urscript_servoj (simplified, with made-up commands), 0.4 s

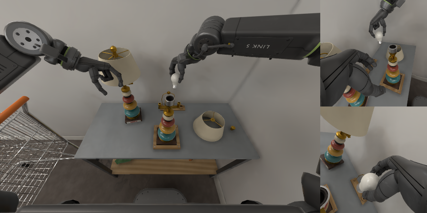R joints 126 36 -113 104 -86 52 -138, 540 -69 395, -1 3 -100, 89 46 1, 37, tips 13 13 104, 20 62 105, 5 62 105, -8 36 47, -18 35 43. L joints 88 66 -63 113 119 -71 17, 429 166 425, -32 -36 -88, -75 67 -1, 47, tips 12 -9 105, 20 -69 105, 5 -69 105, -8 -34 55, -18 -32 50. Torso joints 728. Base. Head 0 48. Camera 133 1 657, 67 0 -74, 0 -100 0
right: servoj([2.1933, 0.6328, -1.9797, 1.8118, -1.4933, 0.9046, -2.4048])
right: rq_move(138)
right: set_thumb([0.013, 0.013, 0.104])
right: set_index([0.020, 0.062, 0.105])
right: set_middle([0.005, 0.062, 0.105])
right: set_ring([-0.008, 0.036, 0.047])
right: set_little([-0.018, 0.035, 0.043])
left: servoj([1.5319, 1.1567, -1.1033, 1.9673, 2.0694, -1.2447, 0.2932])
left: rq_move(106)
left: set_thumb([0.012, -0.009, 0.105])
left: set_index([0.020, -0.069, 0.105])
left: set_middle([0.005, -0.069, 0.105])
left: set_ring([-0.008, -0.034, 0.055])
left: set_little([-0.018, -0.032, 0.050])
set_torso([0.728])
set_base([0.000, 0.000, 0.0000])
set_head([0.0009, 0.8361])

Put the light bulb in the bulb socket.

right: servoj([2.2949, 0.6678, -1.8849, 2.0087, -1.3728, 0.9522, -2.4931])
right: rq_move(184)
right: set_thumb([0.014, 0.024, 0.103])
right: set_index([0.019, 0.056, 0.104])
right: set_middle([0.005, 0.055, 0.103])
right: set_ring([-0.009, 0.035, 0.047])
right: set_little([-0.018, 0.034, 0.043])
left: servoj([1.5330, 1.1550, -1.1033, 1.9651, 2.0687, -1.2460, 0.2936])
left: rq_move(105)
left: set_index([0.020, -0.068, 0.105])
left: set_middle([0.005, -0.068, 0.105])
set_base([0.000, 0.000, -0.0005])
